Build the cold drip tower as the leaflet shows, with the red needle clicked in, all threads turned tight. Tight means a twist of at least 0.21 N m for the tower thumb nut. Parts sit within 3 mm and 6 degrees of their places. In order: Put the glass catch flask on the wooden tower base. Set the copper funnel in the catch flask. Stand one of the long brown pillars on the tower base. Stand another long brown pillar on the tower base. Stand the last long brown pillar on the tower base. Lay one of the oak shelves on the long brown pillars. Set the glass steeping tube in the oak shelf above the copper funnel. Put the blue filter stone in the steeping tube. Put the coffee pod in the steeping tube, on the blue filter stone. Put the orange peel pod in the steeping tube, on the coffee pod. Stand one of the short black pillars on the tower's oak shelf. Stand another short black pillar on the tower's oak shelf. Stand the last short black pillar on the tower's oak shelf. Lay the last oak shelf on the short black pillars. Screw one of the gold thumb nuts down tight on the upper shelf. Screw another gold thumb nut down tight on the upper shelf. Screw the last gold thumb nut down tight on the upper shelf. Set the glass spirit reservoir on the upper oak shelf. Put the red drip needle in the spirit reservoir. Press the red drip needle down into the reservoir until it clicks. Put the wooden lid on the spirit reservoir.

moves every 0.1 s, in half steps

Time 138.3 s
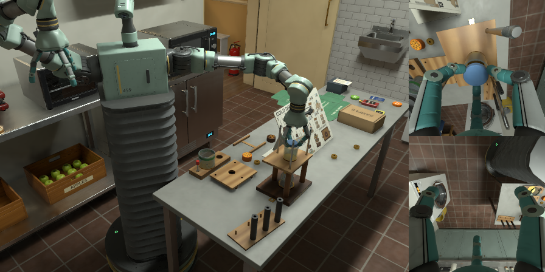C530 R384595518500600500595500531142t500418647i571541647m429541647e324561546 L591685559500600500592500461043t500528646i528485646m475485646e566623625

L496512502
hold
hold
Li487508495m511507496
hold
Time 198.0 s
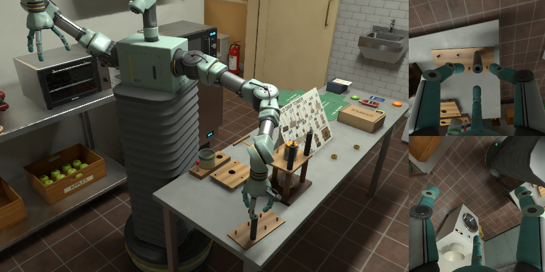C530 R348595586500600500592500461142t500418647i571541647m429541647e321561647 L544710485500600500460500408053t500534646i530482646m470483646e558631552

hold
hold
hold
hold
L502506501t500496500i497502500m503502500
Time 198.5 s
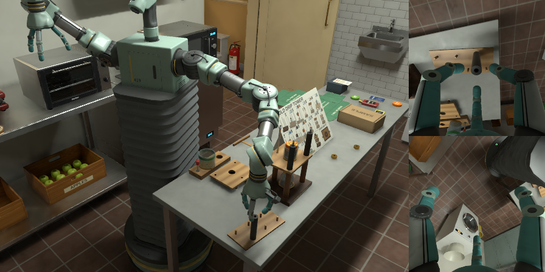C530 R348595586500600500592500461142t500418647i571541647m429541647e321561647 L544711485500600500460500408053t500534646i530482646m470483646e557631551

L504516501501498498500i496502500m504502500
L504526501t500495500i496502500m504502500
L502528501t500495500i496502500m504502500
L499526502t500496500i496502500m504502500
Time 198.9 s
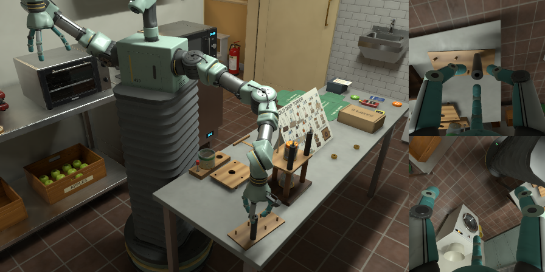C530 R348595586500600500592500461142t500418647i571541647m429541647e321561647 L544715484500600501461501408043t500529646i526485646m474485646e555633550

L497520503t500496500i496502500m504502500
Lt500496500i496502500m504502500
L500502503t500496500i496503500m504502500
Lt500496500i496503500m504502500
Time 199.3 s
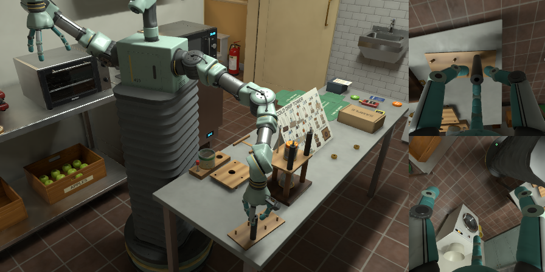C530 R348595586500600500592500461142t500418647i571541647m429541647e321561647 L544718484500600501461501408032t500523646i521487646m479488646e555634550

Lt500496500i496503500m504503500
Lt500496500i496502500m504503500
Lt500496500i496502500m504503500
Lt500496500i496502500m504502500
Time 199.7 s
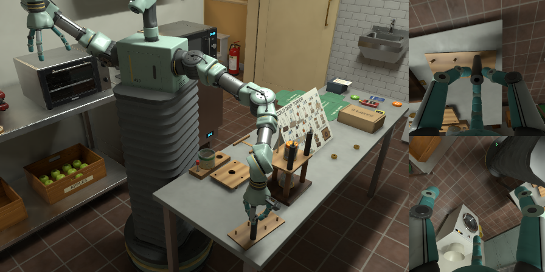C530 R348595586500600500592500461142t500418647i571541647m429541647e321561647 L544718484500600501461501408022t500519646i517490646m483491647e555634550

Lt500495500i496502500m504502500
Lt500498499i497502498m503502498
L499494504t500495497i492505496m508505496
L499478504t500491495i487508493m513508493
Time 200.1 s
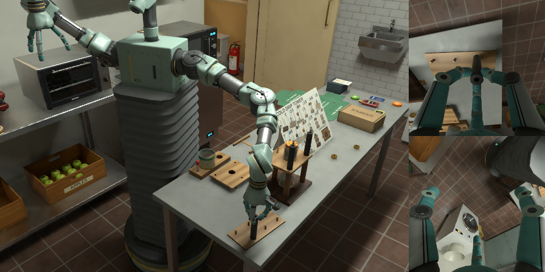C530 R348595586500600500592500461142t500418647i571541647m429541647e321561647 L544718484500600501461501408019t500517646i515491646m485491647e555634550

L499454504t500489495i487508493m514508493
L499424502t500490495
L499400502i488507493m512507493
L497380503
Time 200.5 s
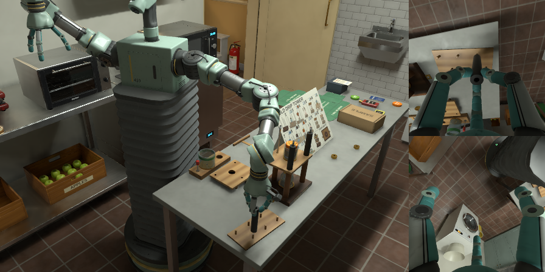C530 R348595586500600500592500461142t500418647i571541647m429541647e321561647 L544706484500600500461500408018t500517646i515491646m486492646e557630551

L499366504
L497358503
L500354503
L499354502500500500500
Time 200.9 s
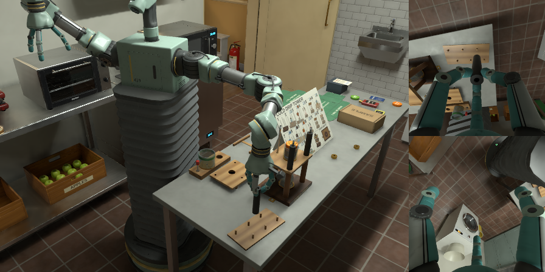C530 R348595586500600500592500461142t500418647i571541647m429541647e321561647 L544683484500600500461500408018t500517646i515491646m486492646e560622553

L497354503
L497354503
L497354503
L499356504
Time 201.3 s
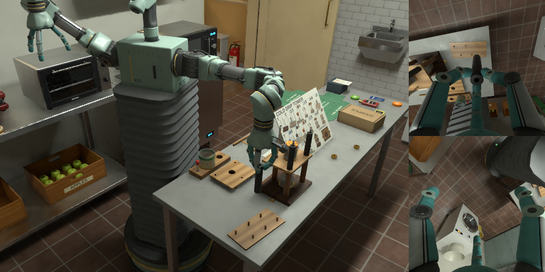C530 R348595586500600500592500461142t500418647i571541647m429541647e321561647 L544659484500600500461500408018t500517646i515491646m486492646e559615553

L496360505
L496378505e475432486
L496402505e477434491
L499438504
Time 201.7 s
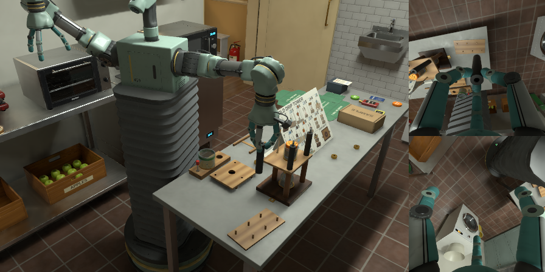C530 R348595586500600500592500461142t500418647i571541647m429541647e321560647 L544640484500600500461500408018t500517646i515491646m486492646e556604551

hold
Lm512508493
L500494503
L500496503
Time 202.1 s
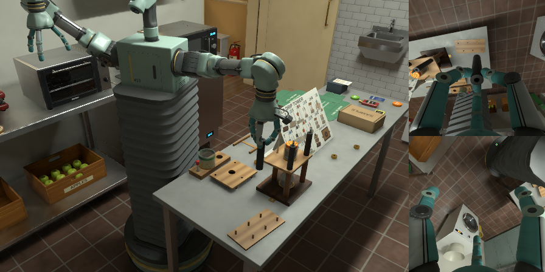C530 R348595586500600500592500461142t500418647i571541647m429541647e321561647 L544638484500600500461500408018t500517646i514491646m485492646e555602550

hold
B498501499
B492502498
B484505496
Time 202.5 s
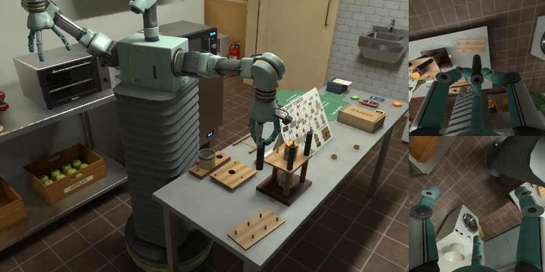C530 R348595587500600501592500461142t500418647i571541647m429541647e322560648 L544638485500600501461501408018t500517646i514491646m485492646e556602551

B475508494
Li489508494m512508493 B466511492
B458513491
B452515489
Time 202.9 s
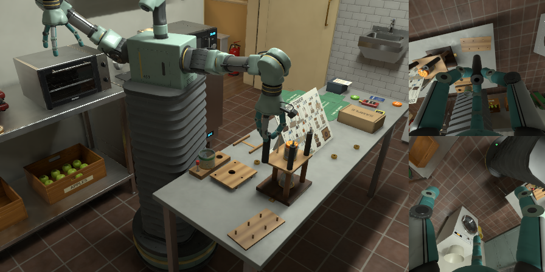C530 R358595603500600500591500459142t500418647i571541647m429541647e331560663 L552638496500600500458500409018t500517646i515492646m485492646e564602561

B446517487
B442519486
B438520486
B436521485
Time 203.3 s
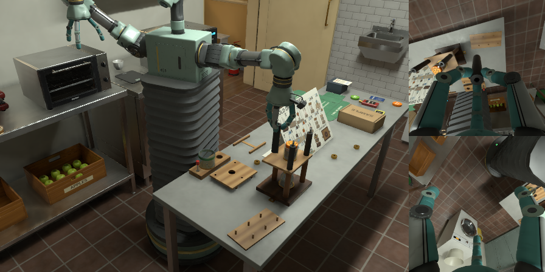C530 R374595627500600500589500455142t500418647i571541647m429541647e349561686 L563638511500600500455501411018t500517646i515492646m485492646e577602575

B434521484
B434521484
B434521485
B437521486
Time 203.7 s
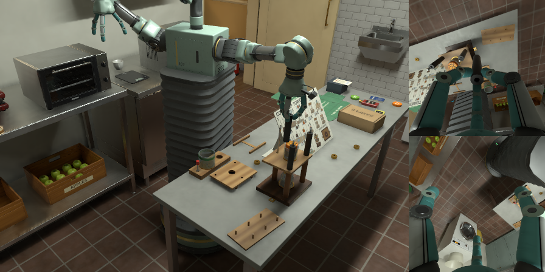C530 R394595653500600500587500451142t500418647i571541647m429541647e371561713 L577638529500600500450500413018t500517646i515492646m485492646e593602591

B440520486
B445518487
B450516488
B456514490
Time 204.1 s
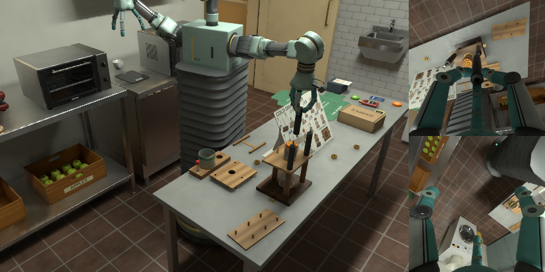C530 R411595673499600500585501447142t500418647i571541647m429541647e391561735 L589638542500600500447500415018t500517646i515492646m485492646e607601604

B463511491
B472509493
B480506495
B488503497
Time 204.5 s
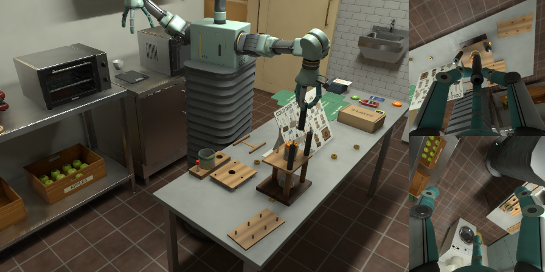C530 R419595683499600500584500446142t500418647i571541647m429541647e402561746 L595638549500600500446500416018t500517646i515492646m485492646e615601611

Lm511509494
hold
hold
hold
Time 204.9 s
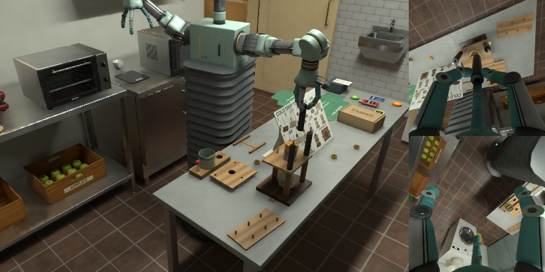C530 R418595682500600500584500446142t500418647i571541647m429541647e403561747 L593638548501600501445501416018t500517646i515492646m485493646e616601611

hold
hold
hold
hold
